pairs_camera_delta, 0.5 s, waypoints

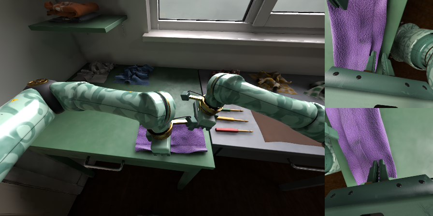R 117 76 466, -26 62 74, 9 -74 66, 4. L 15 141 405, 15 66 73, -9 75 -66, 16. Base. Head 5 48. Camera 1199, 0 -67 -74

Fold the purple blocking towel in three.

R: position x=+21 y=+28 z=-34 rotation rx=-1.1 ry=+7.5 rz=-6.6 grip=+27 | L: position x=-52 y=-5 z=-4 rotation rx=+0.5 ry=-4.1 rz=+3.6 grip=+9 | base forward=+0 left=+0 turn_left=+0.0
